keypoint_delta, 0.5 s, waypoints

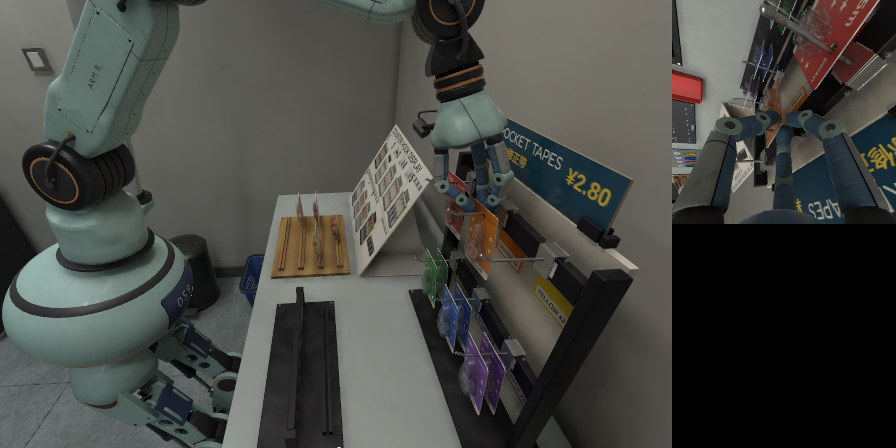R 202 222 412, 29 94 -19, 96 -29 1, 10, tips 0 -16 147, 10 6 147, -10 6 147. Base. Camera 530, -1 53 85, 100 2 0

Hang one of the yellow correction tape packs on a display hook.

R498479508499501500499501500t500499500i500500500m500500500 B500500500
